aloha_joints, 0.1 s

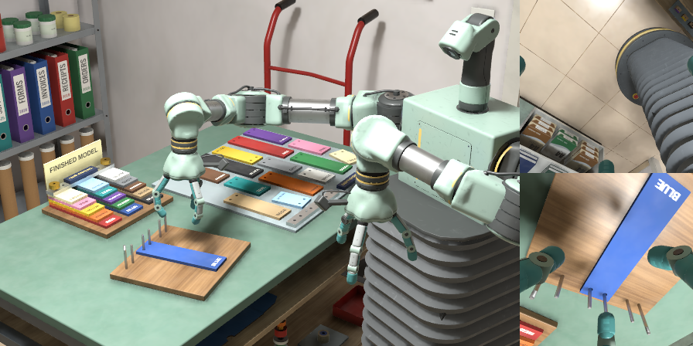R joints 84 51 -68 85 -140 126 133, 557 -357 957, 8 5 -100, 82 56 10, 81, tips 0 -49 146, 42 24 147, -42 24 146. L joints 109 37 -85 112 -113 123 -55, 427 150 1050, 0 0 -100, 0 -100 0, 142, tips 0 82 147, 71 -41 147, -71 -41 147. Torso joints 307. Base. Camera 1285 1148 1840, -48 -77 -43, -85 53 -1
[1.894, 0.637, -1.478, 1.947, -1.972, 2.154, -0.968, 1.00, 0.000, 0.082, 0.147, 0.071, -0.041, 0.147, -0.071, -0.041, 0.147, 1.465, 0.897, -1.184, 1.483, -2.452, 2.204, 2.322, 0.57, 0.000, -0.049, 0.146, 0.042, 0.024, 0.147, -0.042, 0.024, 0.146, 0.307, 0.000, 0.000, 0.000]

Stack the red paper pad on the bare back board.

[1.894, 0.637, -1.478, 1.947, -1.972, 2.154, -0.969, 1.00, 0.000, 0.082, 0.147, 0.071, -0.041, 0.147, -0.071, -0.041, 0.147, 1.425, 1.098, -1.150, 1.646, -2.401, 2.214, 2.313, 0.57, 0.000, -0.048, 0.146, 0.042, 0.025, 0.146, -0.042, 0.025, 0.146, 0.307, 0.000, 0.000, 0.001]
